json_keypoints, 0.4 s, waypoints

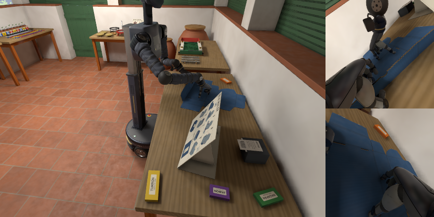R 559 -34 15, 1 1 -100, 66 75 1, 61, tips 11 -5 125, 14 96 126, 7 45 63, -10 43 56, -22 41 51. L 401 42 54, 27 -8 -96, -92 27 -28, 28, tips 16 -17 106, 16 -77 107, 6 -44 75, -10 -40 66, -21 -39 59. Base. Camera 666 -1380 780, -28 77 -57, 94 34 0
{"right": {"points": [557.7, -35.4, 135.3, 532.6, -64.9, 14.8, 585.8, -4.0, 15.9], "thumb": [11.4, -5.5, 124.7], "index": [14.1, 95.8, 126.3], "middle": [6.6, 44.9, 63.5], "ring": [-9.7, 42.5, 56.5], "little": [-21.8, 41.4, 51.3]}, "left": {"points": [369.4, 51.5, 169.6, 379.2, 48.9, 47.7, 423.5, 36.0, 61.0], "thumb": [16.2, -17.1, 106.5], "index": [16.2, -76.8, 107.3], "middle": [6.3, -43.5, 74.7], "ring": [-9.8, -39.9, 66.5], "little": [-20.9, -38.9, 59.4]}, "base": [0.0, 0.0, 0.000]}

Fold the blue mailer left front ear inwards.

{"right": {"points": [557.0, -35.8, 122.9, 530.4, -65.8, 3.1, 582.9, -6.0, 2.8], "thumb": [15.1, -4.2, 125.6], "index": [15.2, 97.8, 126.3], "middle": [6.6, 44.0, 68.4], "ring": [-9.9, 40.8, 61.1], "little": [-20.9, 40.0, 55.4]}, "left": {"points": [331.4, 115.1, 174.8, 338.0, 110.9, 52.7, 381.9, 97.0, 64.8], "thumb": [15.7, -17.2, 106.1], "index": [16.2, -76.9, 107.3], "middle": [6.3, -43.5, 74.8], "ring": [-9.8, -39.9, 66.6], "little": [-20.7, -38.9, 59.2]}, "base": [0.1, 0.0, 0.000]}
